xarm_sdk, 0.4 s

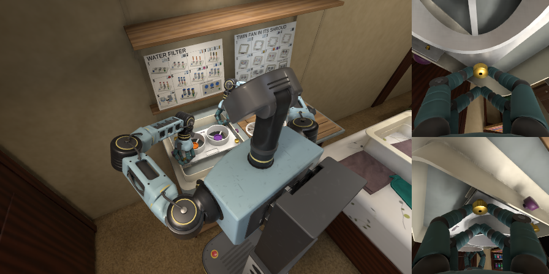R 518 -248 75, -16 43 -89, -93 -36 0, 17, tips 18 -17 131, 19 16 131, -19 5 127, -19 -6 127. L 424 72 72, -15 27 -95, -88 -48 0, 17, tips 19 17 131, 19 -17 131, -19 -5 127, -19 7 127. Base. Camera -133 283 828, 59 -37 -72, -58 -81 -6
right.set_servo_cartesian([518.4, -247.6, 74.8, 179.9, 27.4, -69.2])
right.set_gripper_position(131)
right.move_thumb(18.4, -17.0, 130.6)
right.move_index(18.6, 16.4, 130.9)
right.move_middle(-18.6, 5.1, 127.0)
right.move_ring(-18.6, -6.4, 126.9)
left.set_servo_cartesian([424.3, 72.2, 72.1, 180.0, 17.7, -61.5])
left.set_gripper_position(132)
left.move_thumb(19.0, 16.9, 130.6)
left.move_index(18.6, -16.6, 131.0)
left.move_middle(-18.6, -4.8, 127.0)
left.move_ring(-18.6, 6.8, 127.4)
base.move(0.0, 0.0, 0.0)

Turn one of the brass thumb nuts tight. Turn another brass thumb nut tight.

right.set_servo_cartesian([531.0, -248.7, 74.5, 179.7, 24.7, -119.9])
right.set_gripper_position(21)
right.move_thumb(18.4, -3.7, 125.5)
right.move_index(18.6, -5.1, 121.7)
right.move_middle(-18.6, -3.6, 122.0)
right.move_ring(-18.6, 2.5, 122.6)
left.set_servo_cartesian([440.1, 72.1, 71.5, 180.0, 15.8, -119.5])
left.set_gripper_position(22)
left.move_thumb(18.9, 4.0, 125.3)
left.move_index(18.6, 4.0, 122.0)
left.move_middle(-18.6, 4.6, 122.0)
left.move_ring(-18.6, -2.3, 122.2)
base.move(0.0, -0.1, 0.0)
